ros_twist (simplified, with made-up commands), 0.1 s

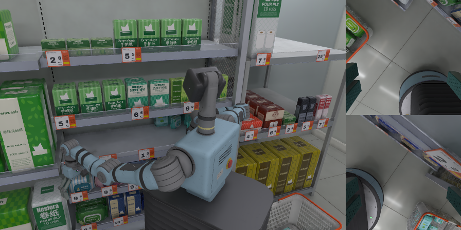R 279 -373 712, 15 -9 -98, -4 -100 9, 119. L 552 212 692, 0 0 -100, 0 -100 0, 120. Camera -343 766 1519, 50 -76 -41, -83 -56 1

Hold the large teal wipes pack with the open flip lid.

right_twist: {linear: {x: 0.116, y: -0.040, z: 0.079}, angular: {x: -0.34, y: -0.64, z: -0.21}}
right_gripper: {position: 0.115}
left_twist: {linear: {x: 0.000, y: 0.000, z: 0.000}, angular: {x: 0.00, y: 0.00, z: 0.00}}
left_gripper: {position: 0.120}
